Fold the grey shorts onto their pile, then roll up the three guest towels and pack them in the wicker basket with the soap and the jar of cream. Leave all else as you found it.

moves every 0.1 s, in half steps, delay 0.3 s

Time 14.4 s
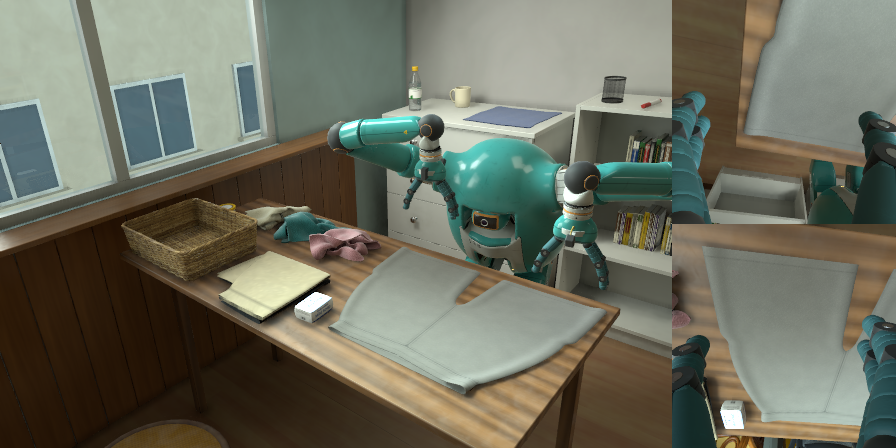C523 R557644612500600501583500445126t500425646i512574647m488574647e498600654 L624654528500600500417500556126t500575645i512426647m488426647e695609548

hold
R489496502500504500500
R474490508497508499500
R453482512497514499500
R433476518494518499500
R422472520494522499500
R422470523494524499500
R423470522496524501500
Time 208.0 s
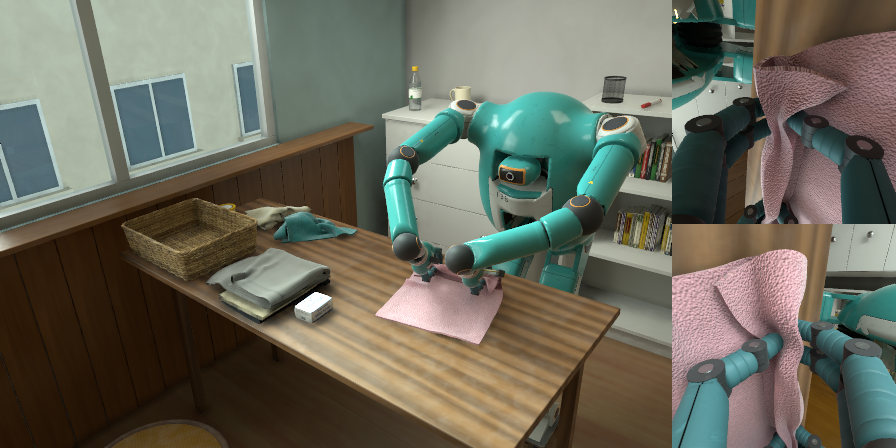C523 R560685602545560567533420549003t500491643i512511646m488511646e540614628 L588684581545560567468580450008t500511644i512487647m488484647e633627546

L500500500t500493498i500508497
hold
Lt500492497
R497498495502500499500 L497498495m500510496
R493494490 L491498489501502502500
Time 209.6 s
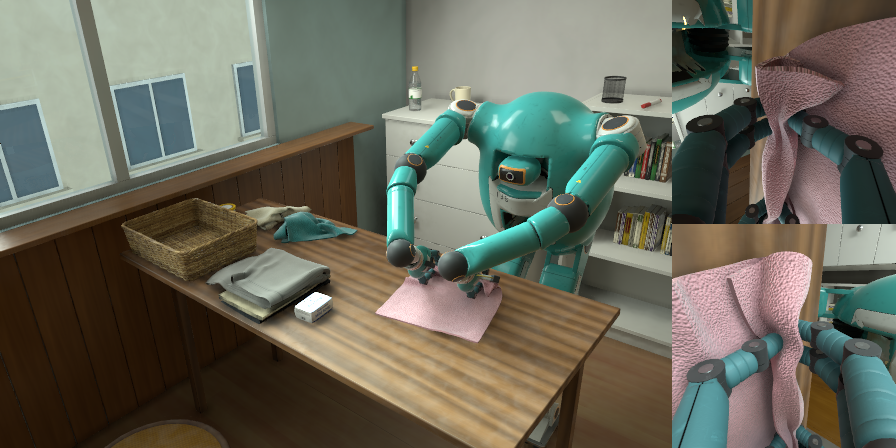C523 R558685599547557568533418547003t500491643i512511646m488511646e545618624 L586684578547557567467582453008t500511644i512488647m488485647e628627550

R499496498493500504500t500467502i500530501m500530501 L499494498493500504500t500530501i500471500m500474499
R497496495490500507500 L496494498491500508500t500524500i500477500m500478499
R496498493485500510500t500481499i500512499 L496498493485500510500t500519499m500489499
R493500493483500511500t500482499e473462518 L496500491483500511500t500518500
R493500493483500511500t500481500e477462515 L496500491483500511500t500518500i500499500m500499500
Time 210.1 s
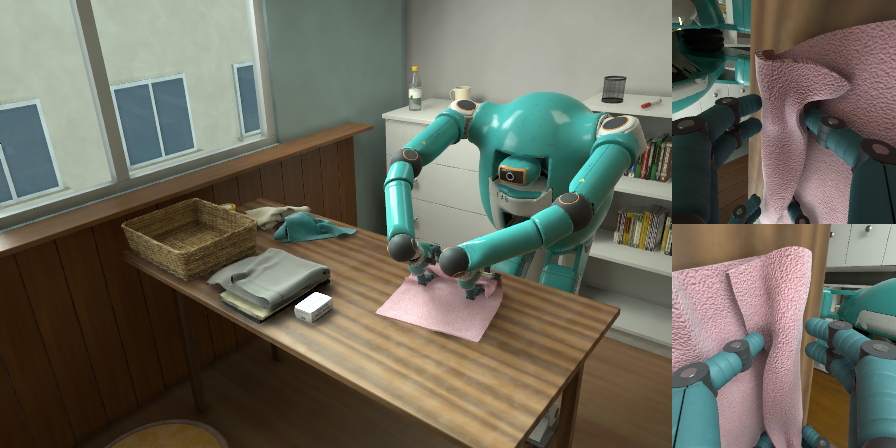C523 R558684598544562565535422551048t500470645i512535648m488536647e540613627 L585683578545562564464578449050t500532645i512464647m488464647e631624547

R493500493483502511500t500482500 L496502491483500511500t500517500
R496502493483502511500t500482500 L495502492483500511500t500516500
R496504493483500511500t500484500 L496502493483498511500
R496502493482500512500t500485500 L496502493483498511500t500513500
R495500496480500513500t500486500 L499500496480500513500
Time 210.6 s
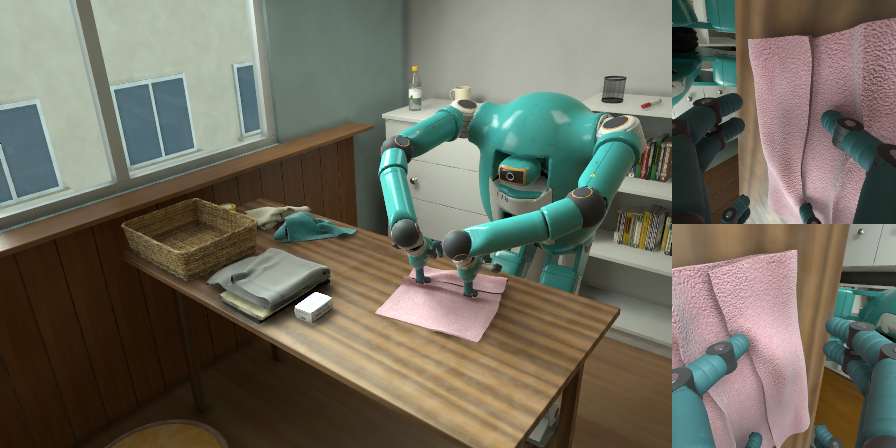C523 R556682597537575554543434562067t500459644i512543647m488543647e534604632 L584682576537575554457566438068t500543645i512457647m488457646e635619541

R497496499477500515500 L502496499477500515500t500508500
R499494503473500518500t500492500e477454534 L501494502475500516500t500504500
R502492503473500518500t500497500 L502492503475500516500t500499500
R501492502474500515500t500503501 L502492503475500516500t500492501
R502496503474500515500t500510501 L503494505475500516500t500490501
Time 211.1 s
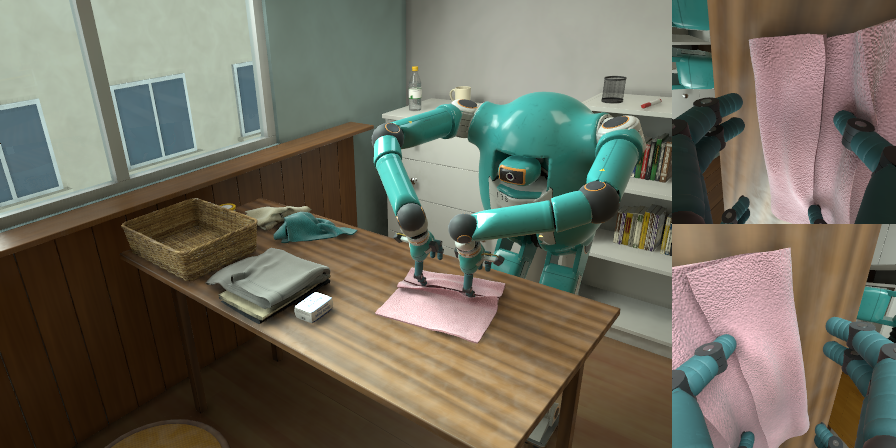C523 R556682596526588539550453573080t500446645i512543647m488543647e528594639 L584681575526588539450547427080t500555645i512457647m488457646e640613536

R504496507473500518500t500511501e489460527 L504496507473500518500t500492500
R505498508472500519500t500508500 L508498509472500519500
R507500510472500519500 L508500509472500519500
R505500508473500518500 L505500508473500518500
R505500504483500511500 L502502506483500511500
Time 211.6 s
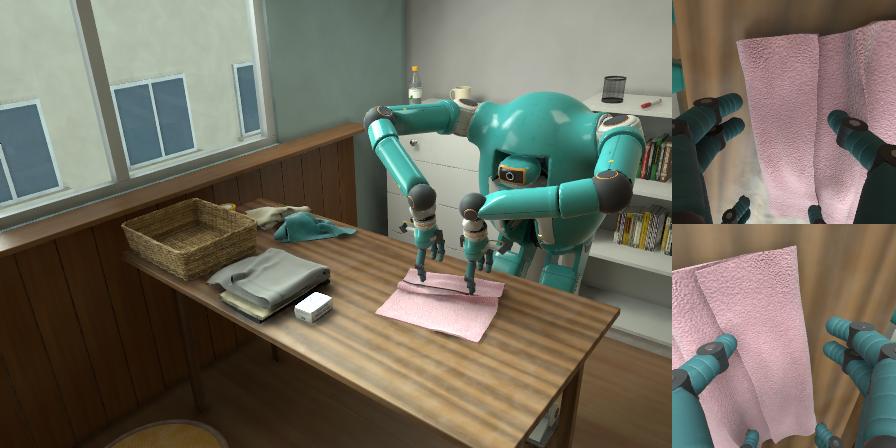C523 R556681596511598515556481581072t500453646i512543647m488543647e525584647 L584680575511598515444519419071t500545646i512457647m488457646e644606533

hold
hold
hold
R494502506498498501500t500504500i500496500m500496500 L508500504500498500500t500496500i500504500m500504500e502492499
R489502512498496501500t500512500i500488500m500488500 L515500509500496500500t500488500i500512500m500512500
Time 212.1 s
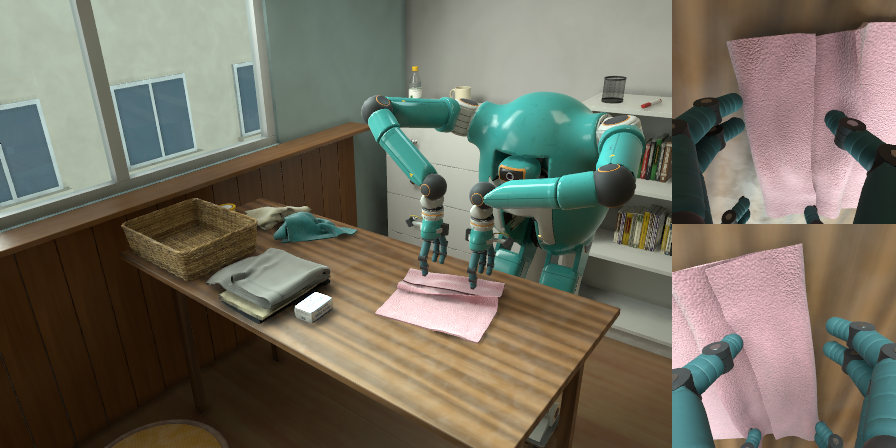C523 R557681597500600500557500582070t500455646i512543647m488543647e524581650 L585680576500600500443500418070t500544645i512457647m488457646e644604533

R482504519498494501500 L522504512498494501500t500496500i500503500m500503500
R479508523497492502500t500503500i500497500m500498500 L526508514497492502500t500496500i500503500m500503500
R481510522497490502500t500502500i500498500m500497500 L524510515497492502500t500497500i500503500m500503500
R485512517497490502500t500503499i500498499m500497499e494498516 L520510513497492502500t500495500i500505500m500505500
R490514511497492502500t500508499i500494499m500493499 L515514509497492502500i500505500m500505500
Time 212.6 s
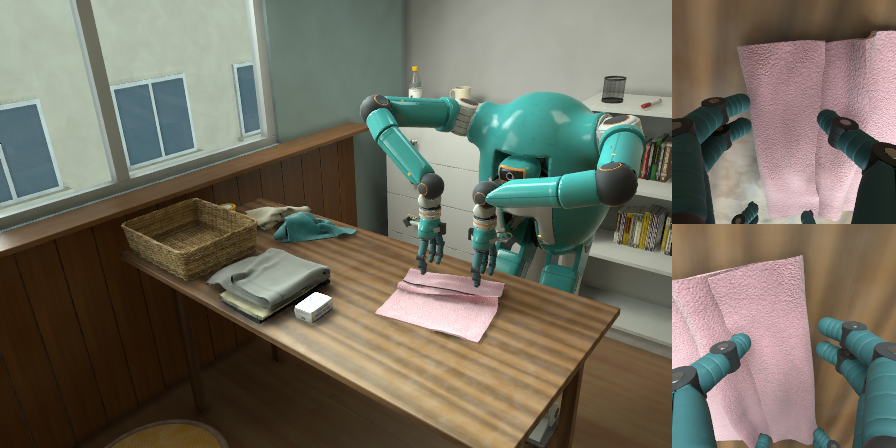C523 R554681600499600499554502584051t500465646i512533647m488533647e522581654 L588681578499600499446499416056t500537645i512464647m488464646e645603532

R494516506497494502500t500502500i500499500m500499500 L509516503496492501500t500496500
R498520504497496502500t500505500i500496500m500496500 L504520502t500499500
R499524503t500498501i500501501m500502501 L500522500498498501500
R500522500498500501500m500502500 L498522501
R501518497t500497500m500502500 L501518502
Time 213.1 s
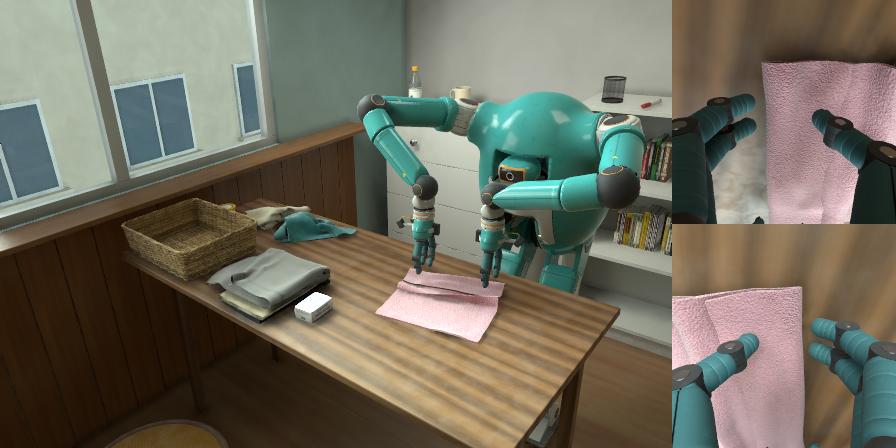C523 R551685604497600495547506588043t500470645i512531646m488530646e521582657 L592684580498600495453495412047t500532645i512468647m488468647e645606533

R500510500 L501510502
L500504500
Lt500499500
Rm500501500
Rt500503500i500496500m500496500 L500504500500502500500t500496500i500505500m500504500
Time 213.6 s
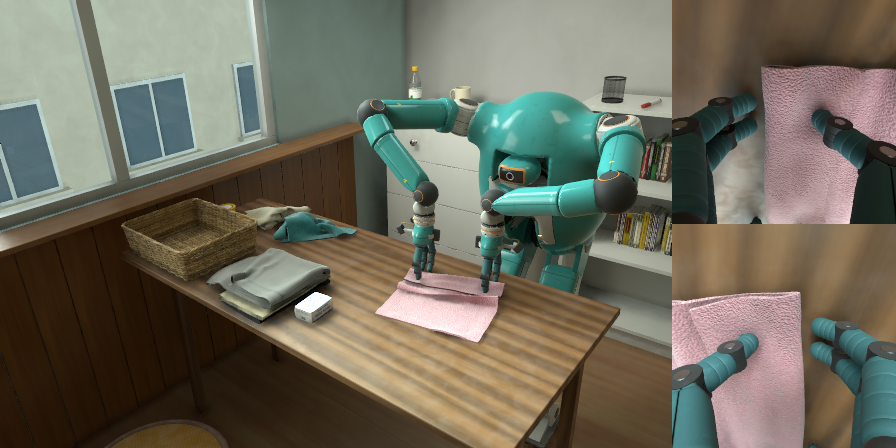C523 R551689604497600494547507588045t500469645i512531647m488530646e521584656 L592688581497600494453494412047t500533645i512469647m488469647e645608533

R499506498497498499500t500504500i500495500 L498504497498502501500t500495500m500505500
R497506495m500495500 L497506495i500505500m500505500
R496506493498500501500t500504500i500495500m500496500 L497506492497500499500t500495500i500506500m500505500
R496506493498500501500t500504500m500496500 L497506492497500499500t500495500m500505500
R496506493497500502500t500504500i500496500m500496500 L497506492498500501500t500495500i500505500m500505500
R496506493t500504500i500496500m500496500 L497506492497500502500t500495500i500505500m500505500
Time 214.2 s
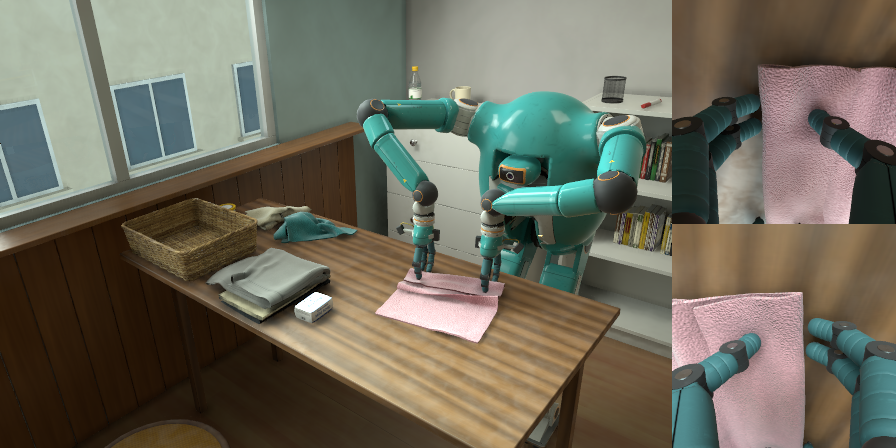C523 R551689603497600493547508588037t500472645i512528646m488526646e521584656 L592688580496600493453492412038t500529645i512473647m488474647e645608533

R496506493497500502500t500504500m500496500 L497506492t500496500i500505500m500505500
R493506493496500501500t500504501i500496501m500496501 L497506492497500502500t500496500i500505500m500505500
R494506494496500501500t500503501i500496501m500496501 L497506492497500502500t500496500i500505500m500505500
R496506493495500503500t500504500m500496500 L497506492496500501500t500496500i500504500m500505500
R496506493495500503500t500505500i500495500m500495500 L496506491496500501500t500496500i500504500m500505500
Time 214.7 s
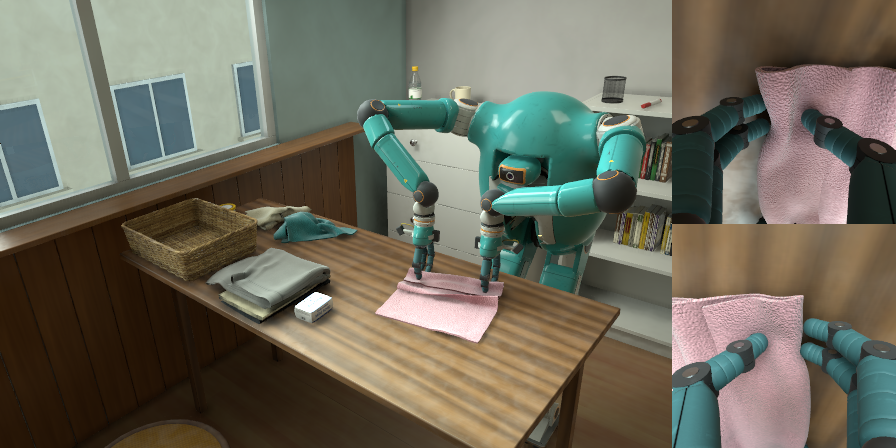C523 R550689602495599490547511588026t500479645i512524646m488521646e521584656 L591688579494599490453489412025t500522645i512479646m488481647e645608533

R496508493494500502500t500505500i500495500m500495500 L497506492495500503500t500496500i500504500m500505500
R494508494494500502500m500495500 L498504494495500503500i500504500m500505500
R495506496497500502500t500504500i500496500m500495500 Lt500497501i500504501m500505500
Rt500504500i500496500m500495500 L498506497497500499500t500497501i500504501m500505500
R499506498498500501500t500504500m500495500 Lt500496500i500505500m500506500
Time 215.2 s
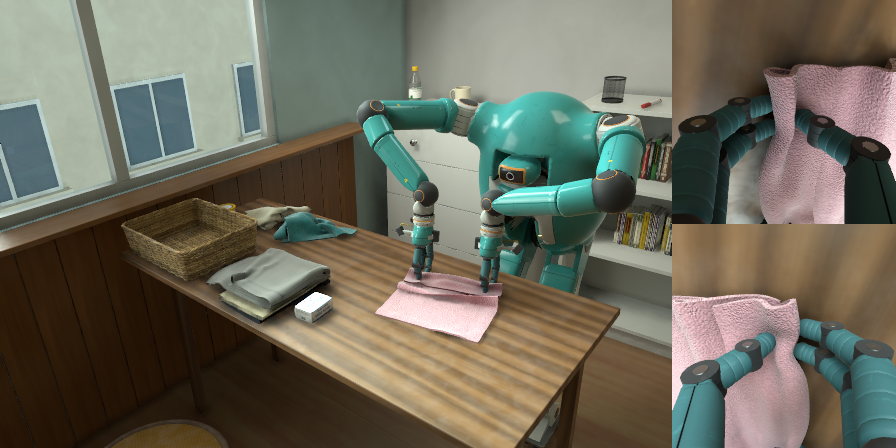C523 R549689600493599486546516587014t500485645i512518646m488514647e520585657 L590688577492599486453484413013t500517645i512485646m488488647e644608533

Rt500505500i500496500m500494500 L499506496t500497500i500506500m500506500
Rt500500499i500496501 Lt500499499i500506499m500507499
Rt500500499i500495500m500499499 Li500507499m500508499
Ri500494500m500499499 Li500507499m500508499
Rt500501500i500494500 Lt500498499i500507499m500508498
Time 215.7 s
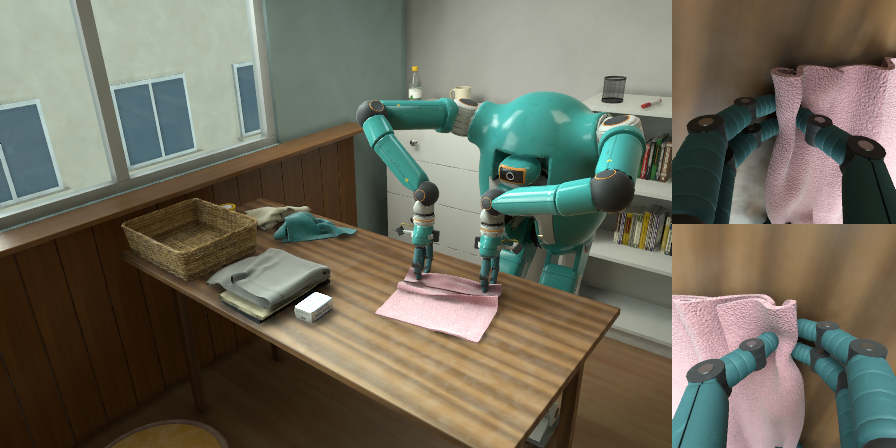C523 R549689600492598485546517587010t500486646i512515647m488512648e520585657 L590688577492599485453483413010t500517646i512488647m488491648e644608534

Ri500494500 L499506496500500500500t500498499i500507499m500502498
Rt500501500i500494500 Li500507499
Ri500493500 Lt500498499i500507499
Ri500493499 Lt500497499i500503499m500504499
Rt500506498i500496498m500496499 Lt500492497i500505497m500507497
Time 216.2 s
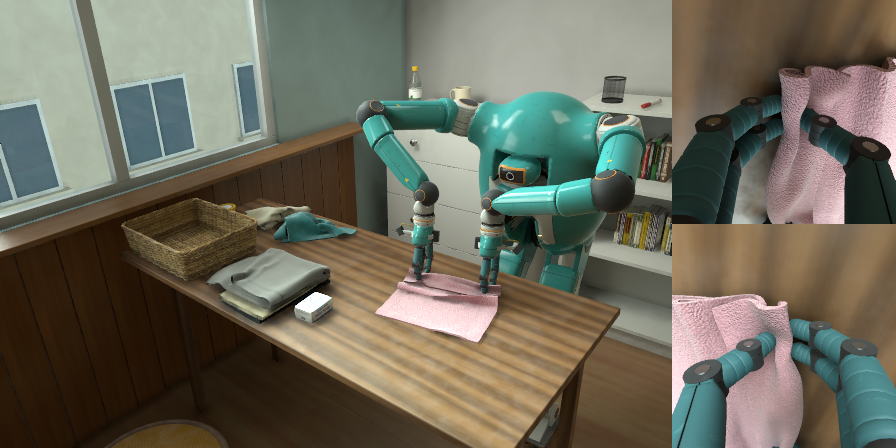C523 R549689600492599485546517587010t500484646i512510647m488512647e520585657 L590688577492598485453483413010t500520646i512493648m488493647e644608534

Rt500510496i500493496m500493497 Lt500488496i500508496m500510496
R497502499502500499500t500514494i500490495m500490496 L501502497503500498500t500486495i500510495m500511495
R497496499505500497500t500513495 L499494496505500497500
R497490499508500497500 L499490496507500496500t500488496
R499486498508500497500 L498488497508500497500i500509496
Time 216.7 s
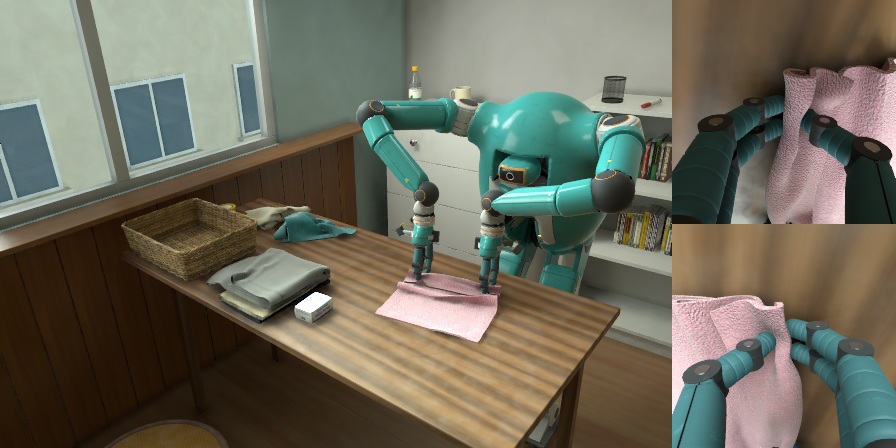C523 R549689600492599485546517587007t500485645i512508647m488510646e520585657 L590688577492599485453483413008t500519645i512494647m488494647e644608533

R499486498508502497500 L498488497508500497500
R499486498508502497500 L498486497507498496500
R502484503507502496500e505484497 L500484500507500496500
R507482510508502495500 L503482505507502496500
R511480517508504495500 L507480510508504495500e503484498
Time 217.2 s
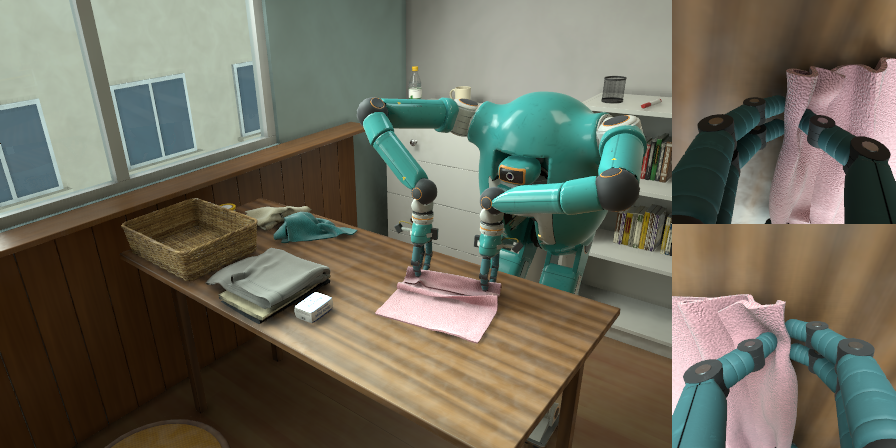C523 R549686600495600492547510588006t500486645i512508647m488510646e521582656 L590685576496600492453490412006t500518645i512494647m488495647e646606532

R510480519509504496500 L509480513508504495500e502484496
R509480518509504496500 L508480512509504496500
R512482518508504495500 L508482512509504496500
R511478517507504496500 L507478510508504495500
R509480518508504495500 L508480512508504495500
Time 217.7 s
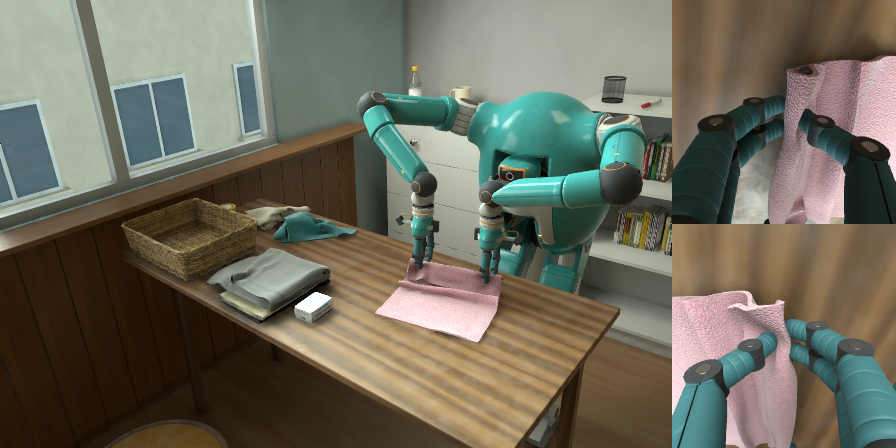C523 R551681604499600500550501587006t500486645i512508647m488510646e521578657 L591680579500600499450499413006t500517645i512494647m488495647e647602531

R510480519508504495500 L506480513508504495500
R510480519509504496500 L508480512508504495500
R509486513508504497500 L505484508
R503494505 L503494505502502499500
hold
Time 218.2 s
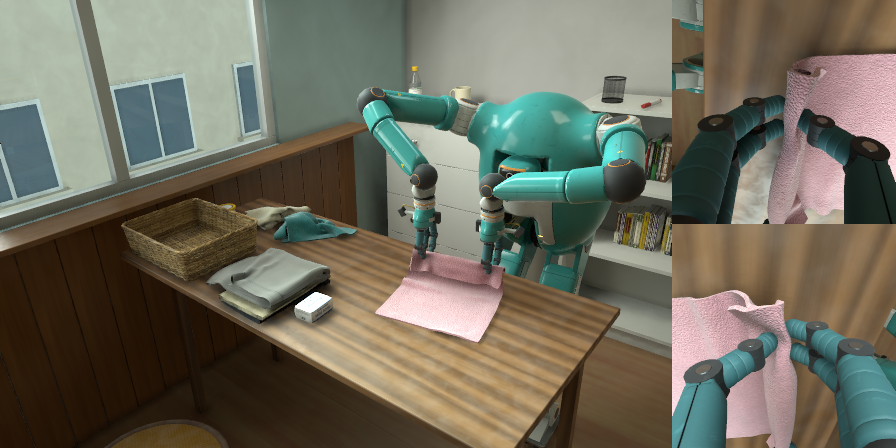C523 R554675609504600506553493584006t500486645i512508647m488510646e521575660 L593674582504600506447508416006t500517645i512494647m488495647e648600531

hold
hold
hold
R502514499508498495500 L502512503509498496500
R502526499514498488500 L504524507518496491500
R502530499518498488500 L504530507521498488500
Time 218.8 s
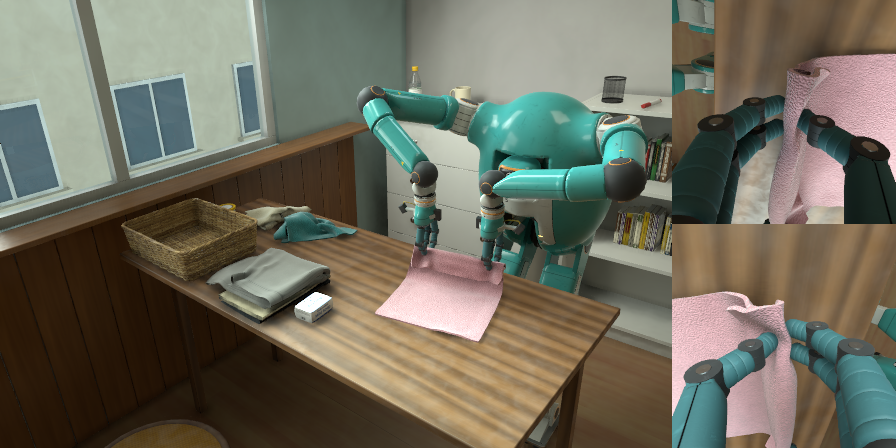C523 R555674610505600508554491584006t500486645i512508647m488510646e521575660 L594673583505600507446509416006t500517645i512494647m488495647e648600531

R500528500518500488500 L501528504519500490500
R495522496521500488500 L496522493521500488500
R490516488524500486500e512532461 L490514485524500486500
R488512479526500485500i500490496e516534456 L488512479526500485500
R488512479525500484500e518540455 L488514479525500484500
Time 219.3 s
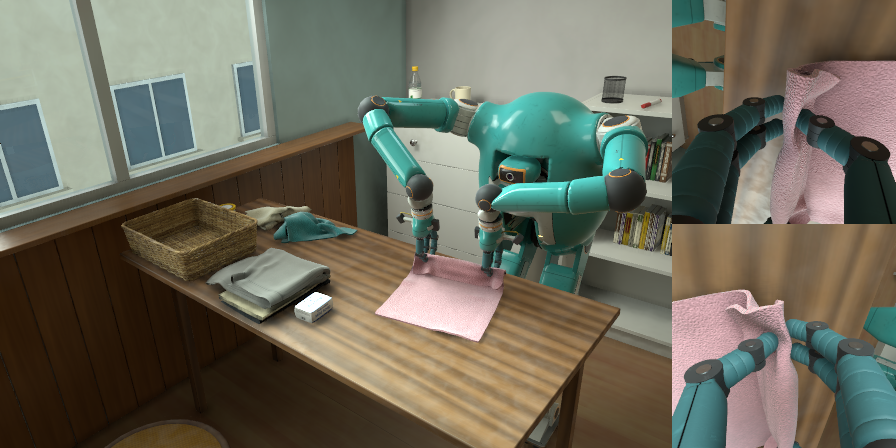C523 R555680610515596524551472581006t500487645i512508647m488511646e522583653 L594680584515596524449528419006t500517645i512493647m488494647e649608531

R488514479523500485500 L487516477523500485500
R485516477523500487500 L484514475523500487500
R485518477521500488500 L485518474520500487500
R487516477519500490500 L486516476518500488500
R491510487512500492500 L490510485
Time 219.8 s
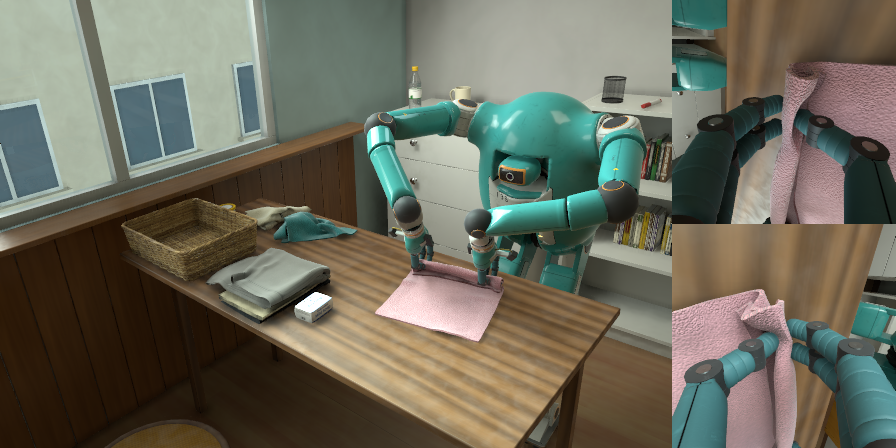C523 R552684604528585544545447572006t500487645i512509647m488511647e527594641 L591683578528585545455553428005t500516644i512493648m488494648e646615534

R497506495 L497504495503500498500
hold
hold
hold
hold
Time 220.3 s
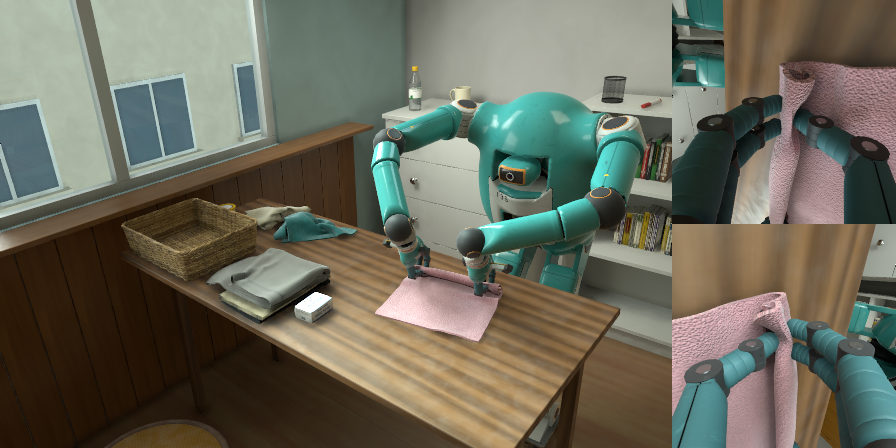C523 R550685601533579552542438567006t500487645i512509648m488511647e531602635 L589685575533578553458562434005t500516644i512493648m488493648e642619537

R496502498488500510500t500510496i500490496m500492497 L498502497486500507500m500510495
R494502494476500518500t500502499i500498498m500500499 L497502495472500516500t500499499i500501497m500501497
R494498494468500521500t500488500i500514499m500514500e477450534 L497500495467500519500t500511501i500485499m500484499
R497500495467500519500t500478500i500524499m500523500e480450535 L498500497469500518500t500520501i500475499m500475499
R497498495470498517500t500478500i500525499m500523500 L498498497473500518500t500520501i500473500m500473500
R497500495474498515500t500486500m500514500 L498498497475500516500t500512501i500482500m500482500
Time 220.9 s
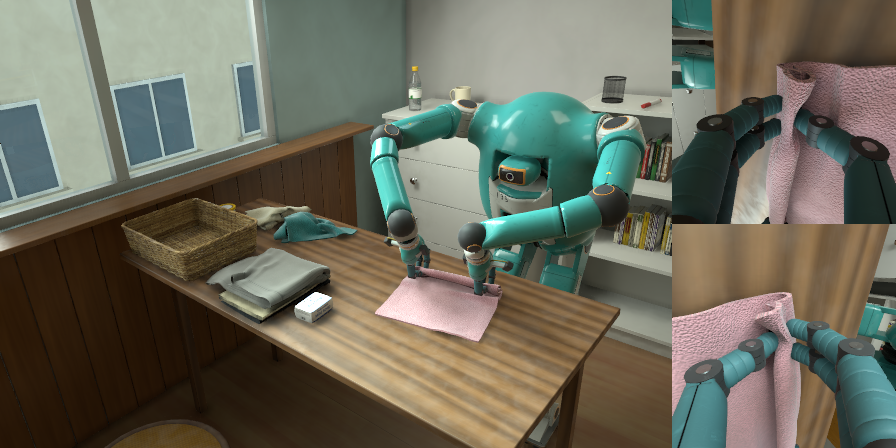C523 R549686600526587543547450573009t500486645i512511647m488512647e528595640 L589685574526587542454549426008t500517644i512491647m488491647e645614534

R497498495476500514500i500507500 L497498495477500515500t500506500i500492500m500492500
R498496494477500513500t500497500 L497498495477500513500t500503500i500498500
R498496494482500509500t500499500 L497498495482500509500t500501500
R496498493487500506500 L497496495488500508500
R496498493490500507500t500501500 L498498494490500507500t500499500
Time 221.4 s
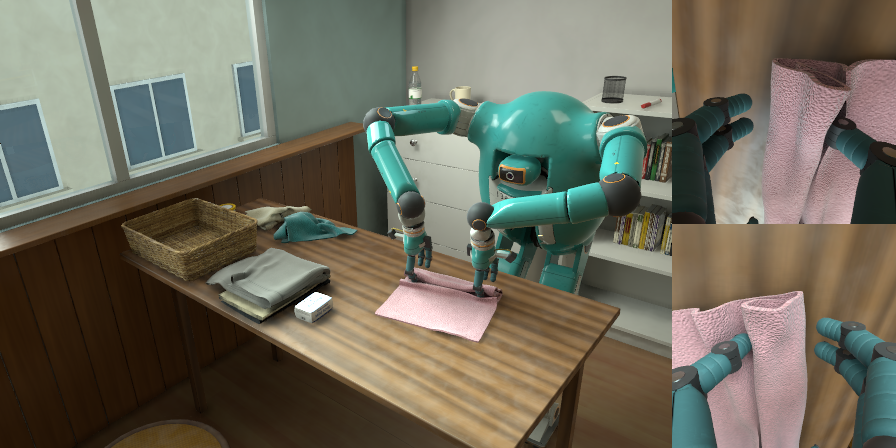C523 R548686599511598519552478583055t500463645i512536646m488535647e524586647 L587685573511598519448522417055t500537646i512464647m488465647e647608532

R496496493490500507500e501484502 L497498492490502507500
R497496495492500505500 L496498493492502505500
R497496495492500505500 L497496495491500504500
R497488495492500505500 L498486497492500503500
R499480498493500504500 L499480498493500504500
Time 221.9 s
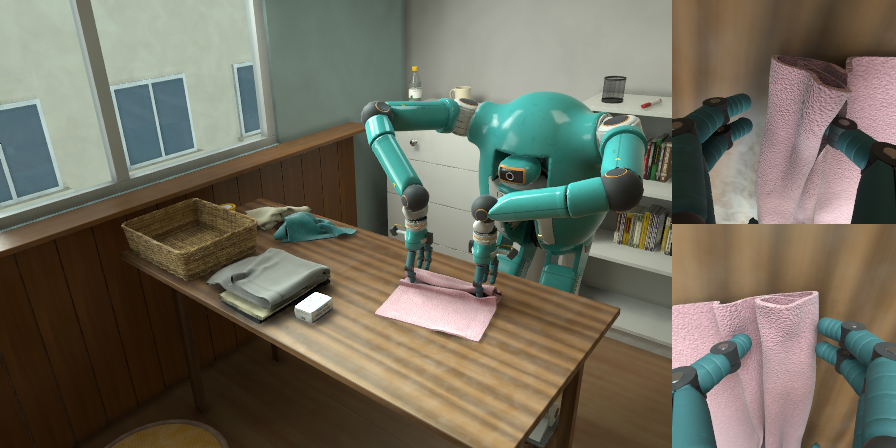C523 R547685597504600508553491584055t500463645i512536647m488535647e524583649 L586685571504600507447509416055t500537645i512464647m488464647e647606532

R499474498494500502500 L498476497493500504500e502476499
R502476499494500502500 L500476500495500503500
R507484510497500502500 L505482511
R513492523 L513492523
R516494528 L516494528
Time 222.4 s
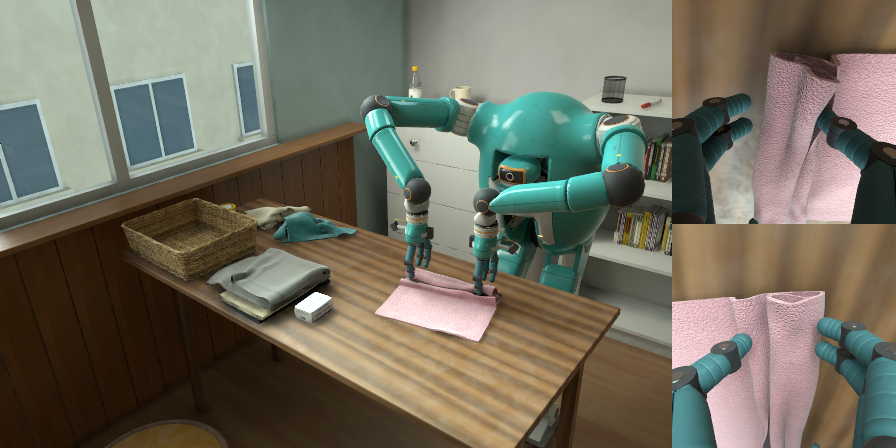C523 R546680596501600501553499585055t500463645i512536647m488535647e523579652 L586680570500600500447501415055t500536645i512464647m488464647e647601531

R516494525 L518494527
R510496515 L511496517
hold
hold
R500502500
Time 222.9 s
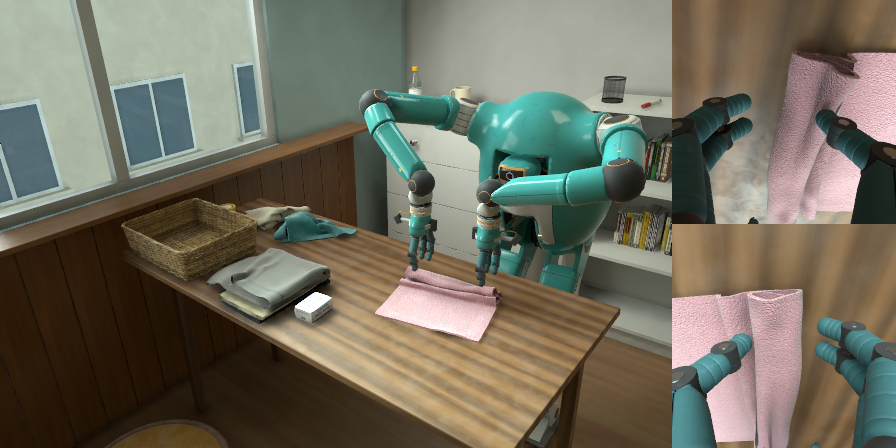C523 R550678601500600500553500585055t500463645i512536647m488535647e522576655 L589678575500600500447500415055t500536645i512464647m488464647e647600531

Rt500504500i500496500m500496500 Lt500496500i500504500m500504500
R503502501498500501500t500505500i500495500m500495500 L498502497497500502500t500495500i500505500m500505500
R506504501495500503500t500505500i500495500m500495500 L495504492495500503500t500495500i500505500m500505500
R508510502492500505500t500505500i500495500m500495500 L492510488493500504500t500495500i500505500m500505500
R508516502490500507500t500503500i500498500m500498500e503500493 L492516488490500507500t500496499i500503499m500503499
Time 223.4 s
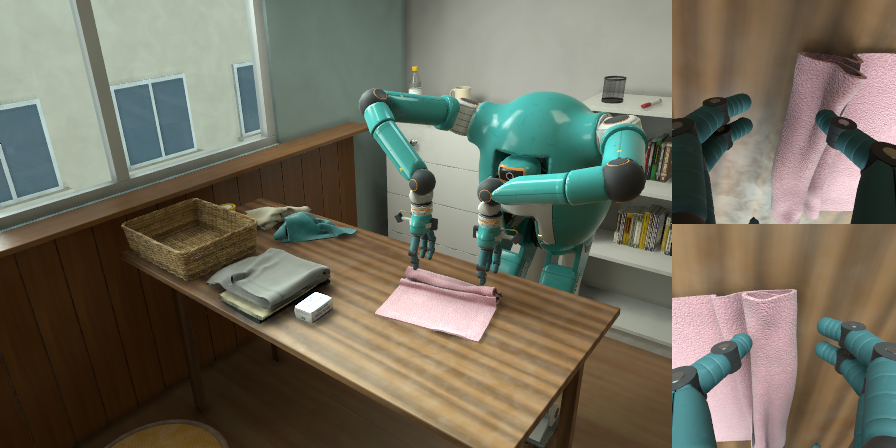C523 R550678601500600500553500585052t500465645i512534647m488534647e522576655 L589678576500600500447500415052t500535645i512466647m488466647e647600531

R508522502487500506500t500506499i500495499m500495499e503502493 L496520491487500506500t500498500i500503500m500503500
R506522501489500505500t500502500i500498500m500498500 L498522494489500505500t500496499i500503499m500503499
R503526501t500500501m500499500 L498526497493500504500t500501500i500500501m500499500
R500532500498500501500t500498500 L500534500t500501500i500500501m500500501
R499528498t500499500 L500528500i500499500
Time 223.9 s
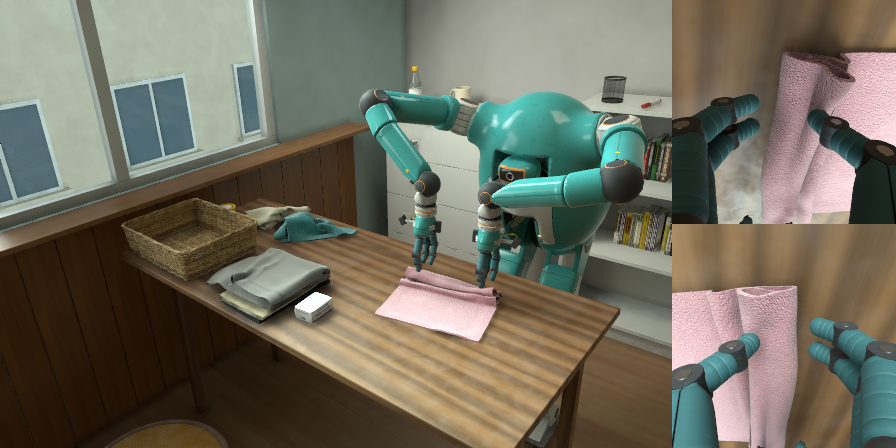C523 R552682601494599491553510584039t500472645i512528646m488528646e523577654 L588681573495599491447490416040t500529645i512472646m488472646e646602532

R500522500 L500522500
R500512500 L500512500
R501506502 Lt500500501
Rt500499501 Lm500500499
hold
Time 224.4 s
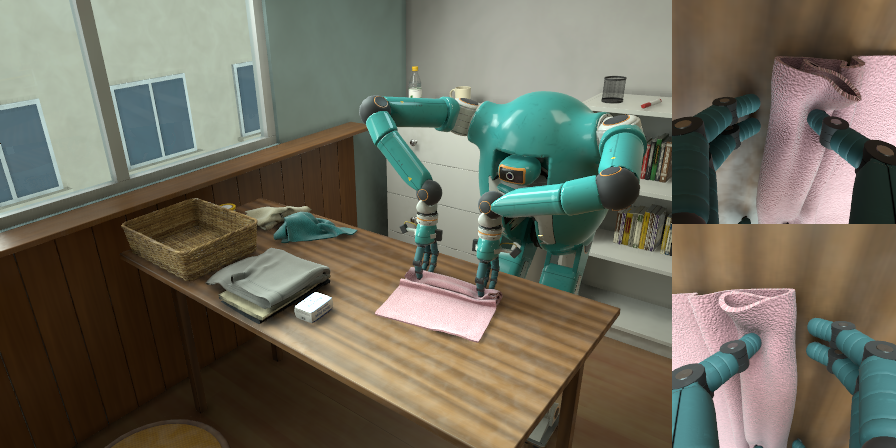C523 R552689601493599490553512584039t500472645i512528647m488527646e523581653 L587688572493599489447487416040t500529645i512472647m488472647e646606533

R500504500t500503500i500496500m500496500 Lt500496500i500504500m500505499
R499506498500500500500t500505500i500495500m500495500 L499506498t500495500m500505500
R498508497i500495500 L498508497t500495500i500505500
R498506497498500501500t500504500i500495500m500495500 L498506497500500500500t500495500i500504500m500504500
R498506497t500504500i500495500m500496500 L498506497498500501500t500495500i500504500m500504500
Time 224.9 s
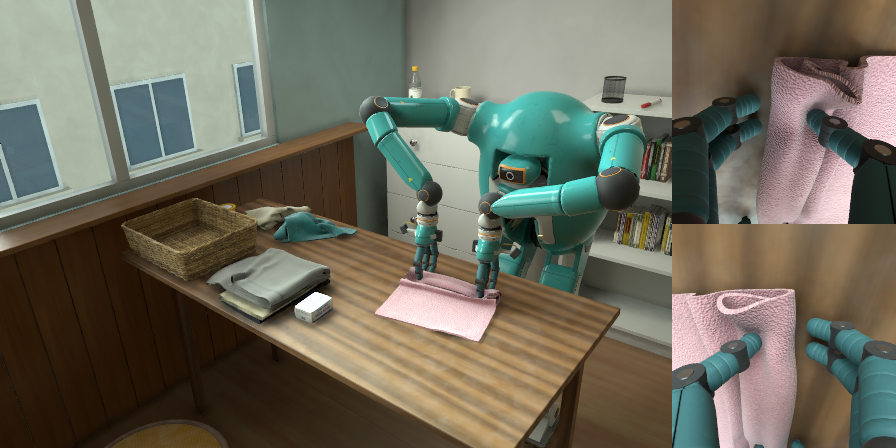C523 R552689601493599489553513584034t500473645i512525647m488525646e523581652 L587688572493599489447487416035t500527646i512474646m488475646e646606533

R498506497497500499500t500504500i500495500m500496500 L499506496497500502500t500495500i500504500m500504500
R498506497496500501500i500495500m500496500 L499506496497500502500t500495500i500504500m500504500
R498506497495500503500t500504500i500495500m500496500 L498506497496500501500t500499500i500504500m500504500
R497506495495500503500t500503501i500495500m500496500 L497506495494500502500t500501500i500504500m500505500
R497506495495500503500t500503501i500495500m500495500 L497508492493500504500i500504500e494496502
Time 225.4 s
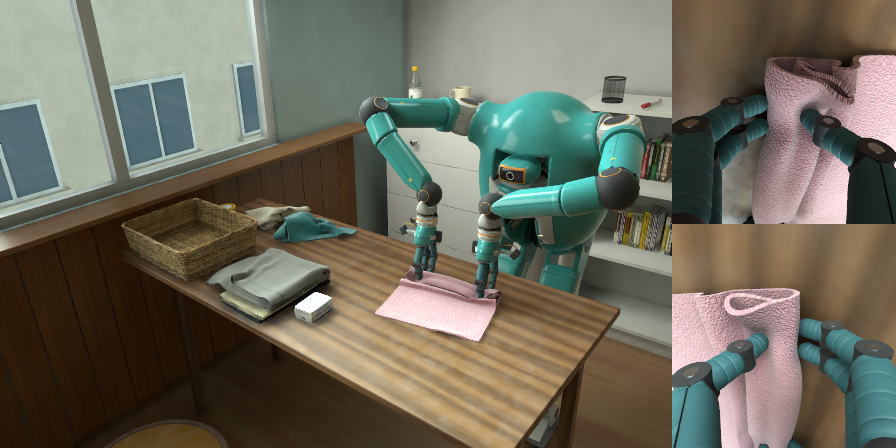C523 R551689600492599486553516583023t500479645i512518646m488519646e522582653 L586688571491599486448484416025t500522645i512479646m488480646e646606533

R496506493493500504500t500504500i500495500 L497508492493502504500i500504500m500505500
R494506494493500504500t500503500i500495500m500495500 L497506492493500504500i500504500m500504500
R495506496495500503500t500499500i500495500m500495500 L497506492494500502500m500504500
Ri500494500m500495500 Li500504500m500504500
Ri500494500m500495500 Lm500504500
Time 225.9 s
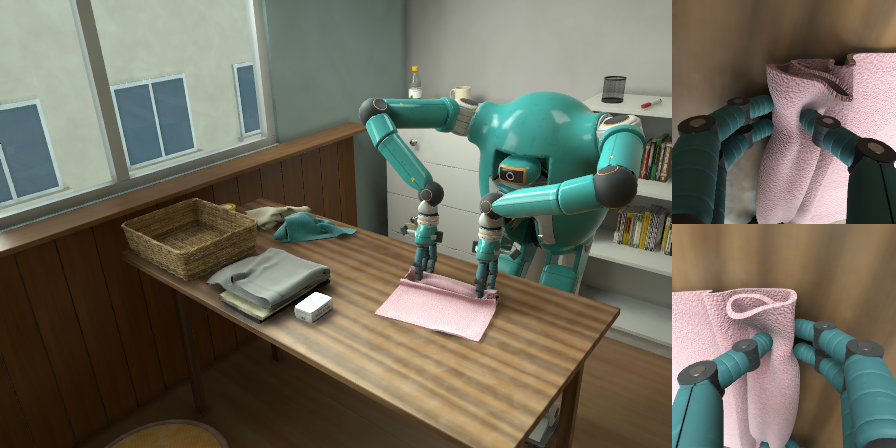C523 R550689599488597480552523582014t500482645i512513647m488515646e522583654 L586688570487597481448477418021t500522645i512484646m488485646e644605533

Ri500494499m500495500 Li500504500m500504500
Ri500493499m500495500 Li500504500m500504500
Ri500493499m500494500 Li500504500m500505500
Rt500501500m500494500 Li500504500m500505500
Rt500501500i500493499m500494499 Li500505500m500505500
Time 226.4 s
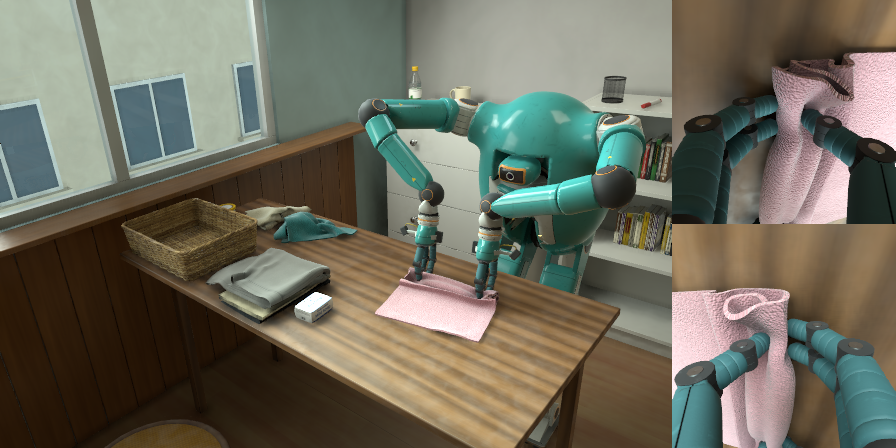C523 R550689598487597479552525582012t500479646i512508647m488509647e521583654 L585688570487597479448476418018t500524646i512488646m488489647e644605533

Rm500493499 Lt500499500i500505500m500506500
Rt500505499i500495498m500496499 Li500506500m500506500
Rt500510497i500493496m500494497 Li500506499m500507499
Rt500514495i500490494m500491495 Li500507499m500507499
Lt500498499i500507499
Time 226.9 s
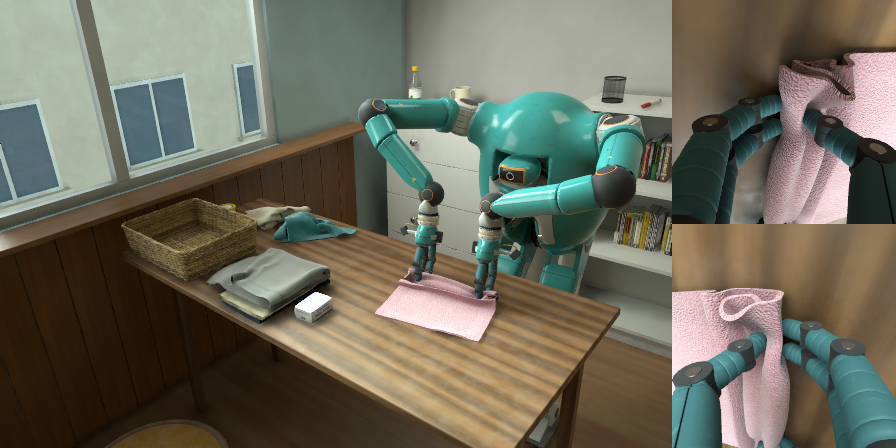C523 R550689598487597479552525582010t500477646i512504648m488504647e521583654 L585688570487597479448476418016t500525646i512491647m488493648e644605533

Li500502499m500503499
Rt500513496i500490496 Lt500492498i500505497m500506497
Lt500487497i500507496m500509496
R498502501503500498500 L501500497502498499500t500485496i500510496m500510495
R496492498509500496500 L499492496507498496500
R495484496513500494500e511474488 L499484491510500493500
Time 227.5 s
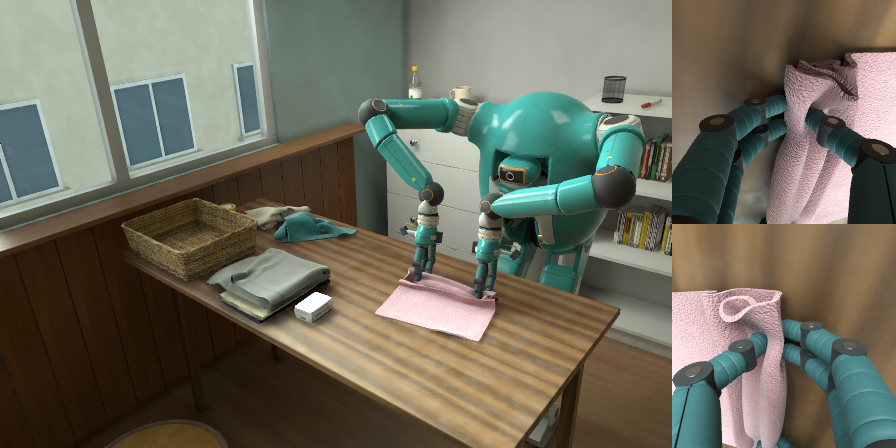C523 R550689598487597479552525582008t500479645i512504647m488503646e521583654 L585688570487597479448475418013t500526646i512495647m488497647e644605533

R494478494514500493500 L499478491513500494500m500509496
R496476498513500494500 L501476497513500494500
R503480508512500492500 L507480510512500492500i500508496
R508484516512500492500 L513482523512500492500
R510484519510502493500 L515484526510500493500
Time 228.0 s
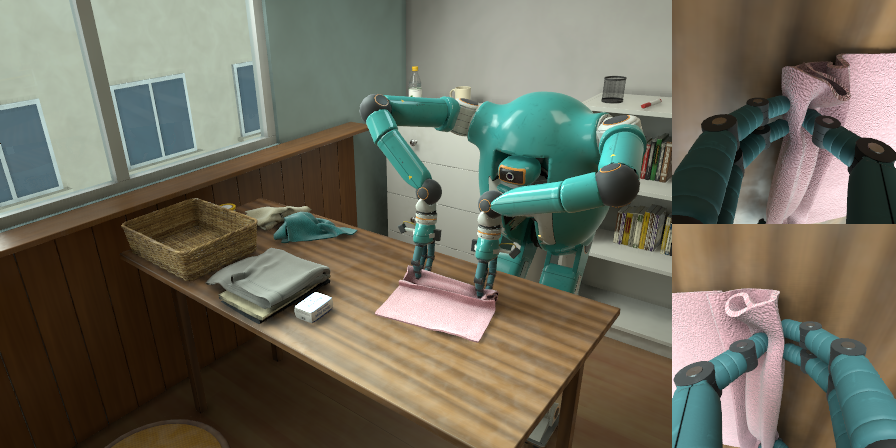C523 R549685598491599487553515584007t500480645i512504647m488504647e523578652 L585685568491599487448484416007t500522645i512497647m488498647e646602532

R510482519510502493500 L516484525510500493500
R510484519510500493500 L518484527510500493500
R509484518510500493500 L518484527510500493500
R509484518512500492500 L516484525512500492500
R510484519513500494500e501490504 L515484526512500492500
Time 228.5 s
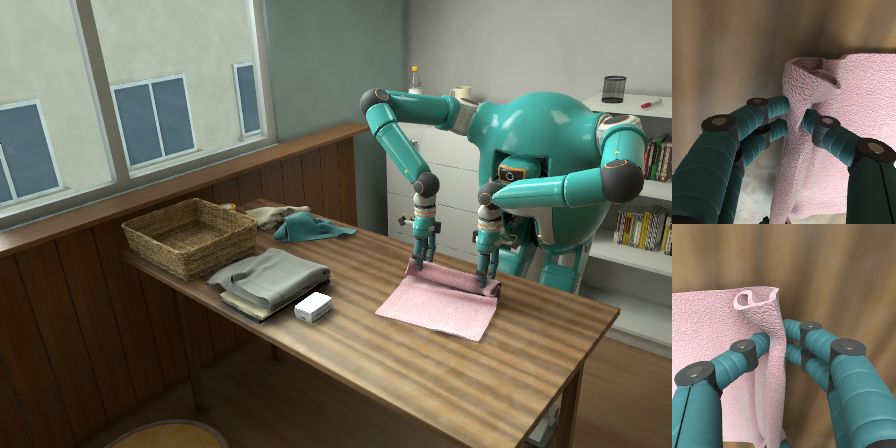C523 R552680602498600497554504584007t500480645i512504647m488504647e523575654 L589680575498600496447495416007t500522645i512497647m488498647e647601531

R510486519511500495500e502486503 L515484526510500493500
R508488516508500495500 L514488522508500495500
R504492509 L508494512
hold
L500500500
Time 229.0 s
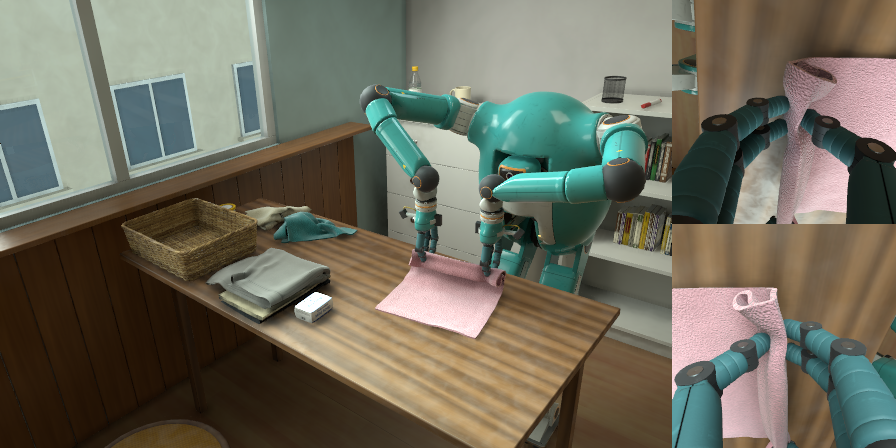C523 R555676607504600506553493584007t500480645i512504647m488505647e523573656 L593675582504600505446507416007t500521645i512497647m488498647e647600531

hold
hold
hold
R499502498513502494500 L500502500512500492500
R499504498523502487500 L500502500524500486500
R501504497528500484500 L499502498528500484500
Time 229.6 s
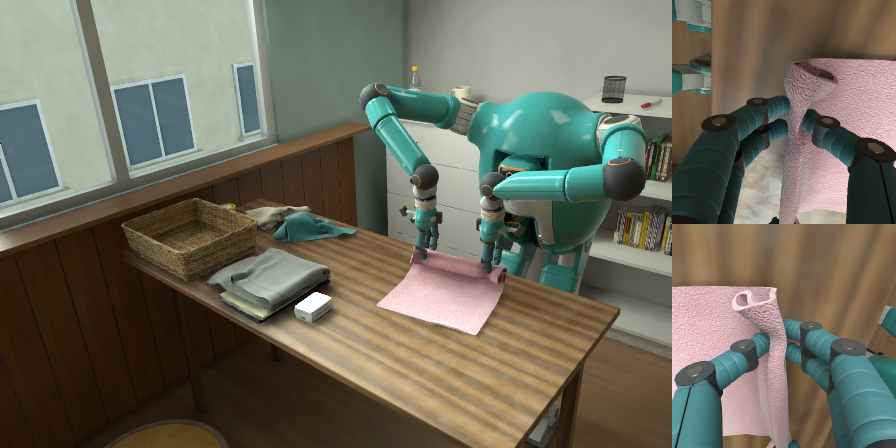C523 R555675608505600507553492584007t500480645i512504648m488505647e523573656 L594675583504600507446508416007t500521645i512497647m488498647e647600531

R500504500528500484500 L499502498528500484500t500490497
R500502500527500482500 L498502501528500484500
R500504500527502482500 L499502498528500484500
R499506498527502482500e512536463 L499506498525500484500
R499510498528500484500 L498510497525500484500
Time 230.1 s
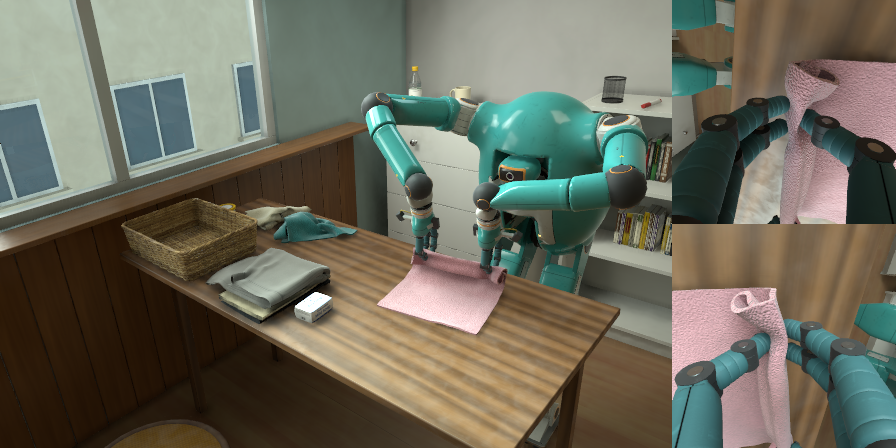C523 R555676608518594530551465579007t500481645i512505648m488505647e524580650 L594675583519594530449535421006t500521645i512497647m488497647e648605531

R498514497528500484500 L498514497527500482500
R498516497527500482500 L498516497527500482500
R497518495525500484500 L497518495526500485500
R496516493523500487500 L495518492523500487500
R491516487519500490500 L492518484517500489500m500511495
